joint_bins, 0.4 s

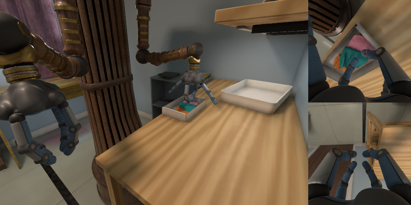R joints 10 -7 29 119 13 -101 -80, 450 -499 933, 26 0 -96, 67 71 19, 32, tips 0 -26 179, 26 0 179, 0 26 179, -26 0 179. L joints 14 -11 -15 112 2 -102 -88, 454 194 846, -1 -7 -100, -2 100 -7, 20, tips 0 20 179, 146 0 157, 0 -20 178, -146 0 157. Torso joints 551. Base. Camera 825 -540 1178, -62 68 -40, 75 66 -4

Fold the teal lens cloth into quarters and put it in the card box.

128 128 128 128 128 128 128 41 128 128 128 128 128 128 128 128 128 128 128 128 128 129 128 135 128 121 128 27 128 128 128 128 128 128 128 128 128 128 128 128 128 128 128 128
